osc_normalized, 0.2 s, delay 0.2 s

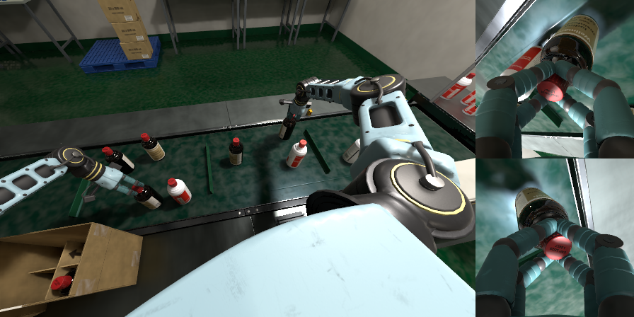R 541 -614 911, 27 -22 -94, 74 -58 35, 0, tips 20 -4 131, 19 8 131, -19 6 131, -19 -7 131. L 525 180 910, -18 -35 -92, 80 50 -35, 0, tips 19 6 130, 19 -7 130, -19 -11 131, -19 6 131. Base. Head -30 56. Camera 118 -37 1482, 48 -28 -83, -50 -87 0

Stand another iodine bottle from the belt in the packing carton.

[-0.001, 0.003, 0.245, 0.000, 0.000, 0.000, 1.00, 0.000, 0.000, 0.000, 0.000, 0.000, 0.000, 0.000, 0.000, 0.000, 0.000, 0.000, 0.000, -0.001, 0.003, 0.224, 0.000, 0.000, 0.000, 1.00, -0.001, -0.017, -0.006, 0.000, 0.026, -0.013, 0.000, 0.029, -0.016, 0.000, -0.024, -0.015, 0.000, 0.000, 0.000, 0.000, 0.000]
